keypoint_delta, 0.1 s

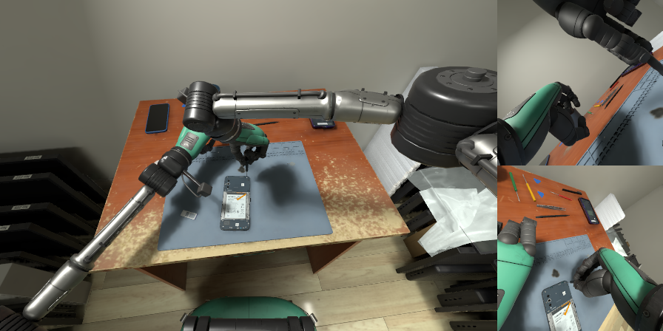R -8 414 333, -1 99 -12, 77 8 64, 0, tips 13 38 125, 21 48 122, 4 54 122, -9 33 67, -19 34 62. L -97 435 443, 26 63 73, -38 76 -52, 10, tips 17 -29 107, 18 -65 108, 6 -43 74, -10 -40 66, -21 -40 60. Base. Head 0 44. Camera 1259, 0 80 60, 100 0 0

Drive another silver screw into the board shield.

R503501500489500501501501500t498508497i500499500m501495498r500500500l501500500 L500500500502497503498504498t500500500i500501500m500500500r500500499l500500500 B500500500 E500500
